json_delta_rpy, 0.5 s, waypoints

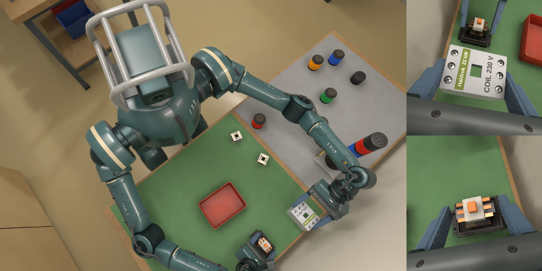R 598 -20 52, 0 71 -70, 100 0 0, 66. L 599 135 142, 0 -72 -70, -100 0 -1, 76. Base. Camera 409 -117 1006, -25 19 -95, 64 77 -2

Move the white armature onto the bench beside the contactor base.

{"right": {"position": {"x": 0.1, "y": 0.3, "z": -1.5}, "rotation": {"roll": 0.1, "pitch": -0.1, "yaw": -0.1}, "grip": 0.38}, "left": {"position": {"x": -0.1, "y": 0.0, "z": 0.2}, "rotation": {"roll": -0.2, "pitch": 0.0, "yaw": 0.0}, "grip": 0.60}}
